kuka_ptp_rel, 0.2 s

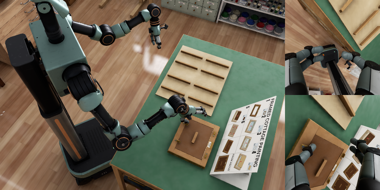R joints 10 31 99 22 -76 18, 582 -420 874, 53 -12 -84, 82 -20 54, 89, tips 0 -53 146, 12 53 147, -12 54 147. L joints 47 -6 62 17 -110 90, 621 109 926, -6 -33 -94, -16 -93 34, 41, tips 0 30 129, 12 -29 131, -12 -29 131. Torso joints 722. Base. Camera 37 -912 2153, 23 50 -84, 90 -44 -2

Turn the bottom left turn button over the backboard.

R: PTP_REL {A1 0.63, A2 1.98, A3 0.65, A4 2.31, A5 -0.70, A6 -0.40}
R: GRIP(92.0)
R: SET_thumb({thumb_x 0.0, thumb_y -0.9, thumb_z 0.0})
L: PTP_REL {A1 0.02, A2 -0.01, A3 -0.05, A4 -0.01, A5 0.03, A6 0.00}
L: GRIP(41.2)
